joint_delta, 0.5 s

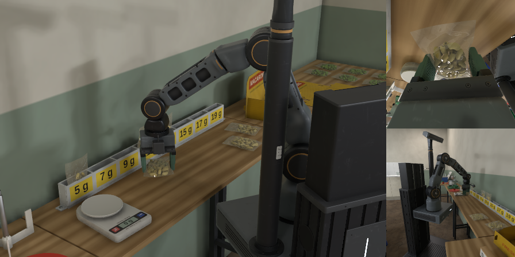R joints -56 14 112 0 54 70, 284 336 84, 0 -1 -100, -23 -97 1, 70. Torso joints 386. Base. Camera -973 732 758, 85 -34 -39, -37 -93 0

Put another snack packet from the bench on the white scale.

R385630313502557917499 B500500500
